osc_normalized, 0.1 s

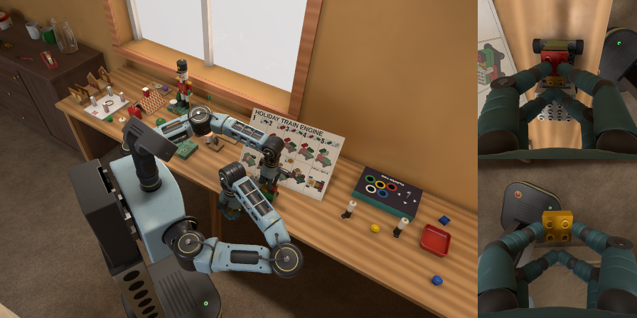R 283 -119 171, 0 0 -100, 39 -92 0, 24, tips 19 -20 130, 19 21 131, -19 5 125, -19 -4 125. L 513 -40 118, 5 3 -100, -91 -40 -6, 5, tips 18 7 130, 19 -14 132, -19 -9 130, -19 1 129. Base. Camera -69 -684 1163, 38 57 -73, 85 -53 3

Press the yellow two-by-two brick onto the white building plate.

[0.000, 0.000, 0.000, 0.000, 0.000, 0.000, 0.84, 0.000, 0.000, 0.000, 0.000, 0.000, 0.000, 0.000, 0.000, 0.000, 0.000, 0.000, 0.000, 0.001, 0.000, -0.013, 0.000, 0.000, 0.000, 1.00, 0.000, 0.000, 0.000, 0.000, 0.000, 0.000, 0.000, 0.000, 0.000, 0.000, 0.000, 0.000, 0.000, 0.000, 0.000]
